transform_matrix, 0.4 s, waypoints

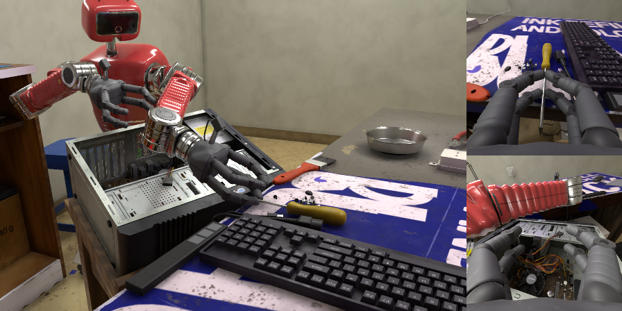R 584 411 867, 22 93 -31, 96 -27 -13, 70, tips 18 -43 146, 18 43 147, -18 43 147, -18 -43 147. L 738 785 780, 9 92 -39, 100 -9 0, 0, tips 18 7 145, 18 -6 146, -18 -9 146, -18 8 146. Camera 1417 1043 1104, -86 -39 -33, -41 91 -2
right matrix: 0.202 0.955 0.217 0.584 0.270 -0.267 0.925 0.411 0.942 -0.128 -0.311 0.867; gripper: 0.070; thumb: 0.018 -0.043 0.146; index: 0.018 0.043 0.147; middle: -0.018 0.043 0.147; ring: -0.018 -0.043 0.147
left matrix: 0.033 0.996 0.085 0.738 0.384 -0.091 0.919 0.785 0.923 0.002 -0.386 0.780; gripper: 0.000; thumb: 0.018 0.007 0.145; index: 0.018 -0.006 0.146; middle: -0.018 -0.009 0.146; ring: -0.018 0.008 0.146

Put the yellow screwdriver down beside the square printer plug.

right matrix: 0.202 0.955 0.217 0.584 0.270 -0.267 0.925 0.411 0.942 -0.128 -0.312 0.867; gripper: 0.071; thumb: 0.018 -0.044 0.147
left matrix: 0.039 0.993 0.113 0.737 0.373 -0.120 0.920 0.799 0.927 0.006 -0.375 0.780; gripper: 0.001; thumb: 0.018 0.005 0.144; index: 0.018 -0.003 0.145; middle: -0.018 -0.005 0.144; ring: -0.018 0.003 0.144
